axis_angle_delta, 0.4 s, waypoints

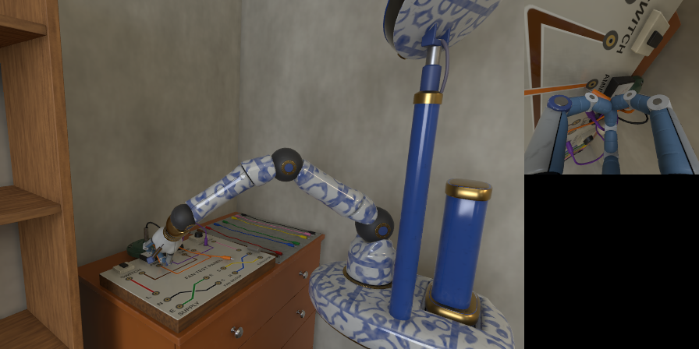R 667 335 980, 70 -16 -70, 70 -7 71, 1, tips 0 -9 129, 9 2 135, -8 3 135. Base. Camera -158 940 1439, 55 -81 -18, -82 -57 4

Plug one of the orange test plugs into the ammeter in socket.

position: -0.9 0.3 -1.4; rotation: -0.99 -0.12 -0.01 0.8; gripper: 0.0; thumb: 0.0 0.6 -0.3; index: -1.7 -0.7 -1.4; middle: 1.7 -0.8 -1.4
base: 0.0 0.0 0.0
